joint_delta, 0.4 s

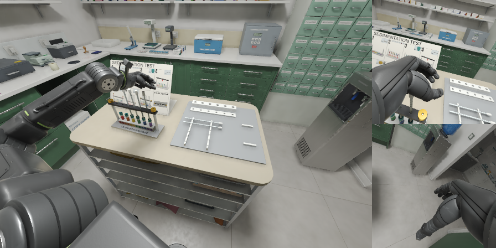R joints 4 124 5 133 83 -64 82, 415 -339 1111, 0 0 -100, 88 -48 1, 81, tips 13 -10 103, 18 89 104, 3 90 105, -11 90 102, -24 88 86. L joints 138 102 -121 115 68 -48 84, 507 445 1134, 60 -52 -61, -69 -73 -6, 21, tips 12 -23 105, 20 -56 105, 5 -56 105, -8 -34 55, -18 -33 50. Torso joints 718. Base. Head 31 42. Camera 123 45 1395, 63 39 -67, 52 -85 0

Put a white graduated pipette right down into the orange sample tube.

R501499499500500500499500m500500500r500500500 L416262460498410464610501t500500500i500500500m500500500r500500500l500500500 B500500500 E500500
